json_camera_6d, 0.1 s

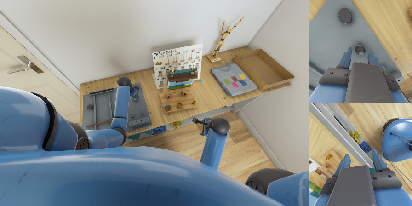R 309 160 715, 8 26 96, -22 95 -24, 66. L -158 -54 887, 11 32 94, 83 49 -27, 50. Base. Camera 1558, 0 -48 -88
{"right": {"position": [0.309, 0.160, 0.715], "rotation": [0.972, 0.197, -0.131, -0.223, 0.945, -0.238], "gripper": 0.066}, "left": {"position": [-0.158, -0.054, 0.887], "rotation": [0.547, -0.810, 0.211, 0.829, 0.490, -0.268], "gripper": 0.050}, "base": [0.000, 0.000, 0.000]}

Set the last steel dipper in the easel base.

{"right": {"position": [0.309, 0.160, 0.715], "rotation": [0.972, 0.197, -0.131, -0.223, 0.945, -0.238], "gripper": 0.066}, "left": {"position": [-0.157, -0.052, 0.892], "rotation": [0.547, -0.810, 0.211, 0.830, 0.490, -0.268], "gripper": 0.050}, "base": [0.000, 0.000, 0.000]}
